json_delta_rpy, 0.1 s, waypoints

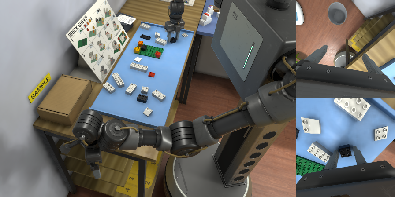R 146 -634 28, 0 0 -100, -97 -24 0, 45. L 638 162 112, 0 0 -100, 0 -100 0, 110. Base. Camera 562 614 927, -14 -65 -75, -98 18 3

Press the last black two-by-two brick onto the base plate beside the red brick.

{"right": {"position": {"x": -0.2, "y": 0.8, "z": -0.3}, "rotation": {"roll": 0.0, "pitch": -0.1, "yaw": -0.4}, "grip": 0.05}, "left": {"position": {"x": 0.2, "y": 0.8, "z": -0.3}}}
